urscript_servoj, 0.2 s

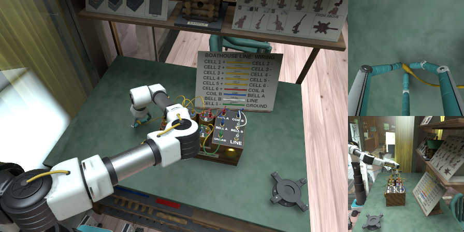R joints 78 52 -101 86 -93 50 -11, 598 -203 21, 24 24 -94, -67 -66 -33, 22, tips 0 -17 199, 15 8 199, -15 9 199. Torso joints 455. Base. Camera -84 -555 992, 60 14 -78, 19 -98 -3
servoj([1.3638, 0.9123, -1.7615, 1.4956, -1.6146, 0.8716, -0.1957])
rq_move(223)
set_thumb([0.000, -0.017, 0.199])
set_index([0.015, 0.008, 0.199])
set_middle([-0.015, 0.009, 0.199])
set_torso([0.455])
set_base([0.000, 0.000, 0.0000])

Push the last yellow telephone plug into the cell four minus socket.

servoj([1.3497, 0.9060, -1.7628, 1.4829, -1.6195, 0.8569, -0.2003])
rq_move(222)
set_base([0.000, 0.000, 0.0001])
